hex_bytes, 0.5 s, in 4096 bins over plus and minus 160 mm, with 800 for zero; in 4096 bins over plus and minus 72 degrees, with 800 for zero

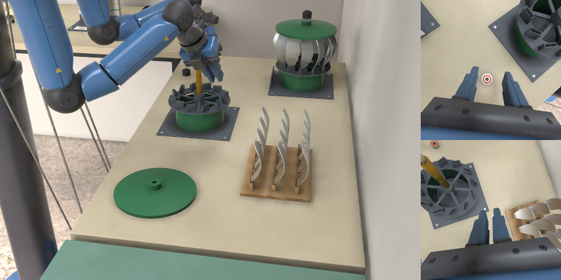R 6 542 1291, 38 85 37, 91 -26 -33, 13. L -14 647 1632, 26 86 -43, -85 -1 -52, 46. Base. Camera 750, -1 50 87, 100 1 0

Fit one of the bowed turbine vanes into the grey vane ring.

64FC5B9D87525FF714DC6800800800800800800837800800800
